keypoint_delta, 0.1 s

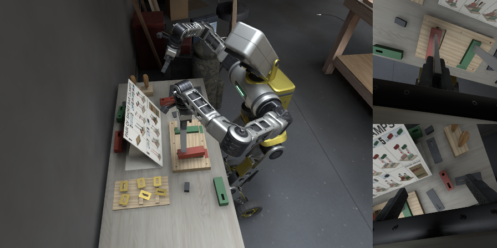R -121 774 1159, -42 91 2, 6 0 100, 110. L -16 819 744, 0 100 0, -19 0 98, 9. Base. Camera 1102, 0 74 68, 100 1 0

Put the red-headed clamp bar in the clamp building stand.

R501499500499501500499501500 L494506516505501492499501509 B500500500
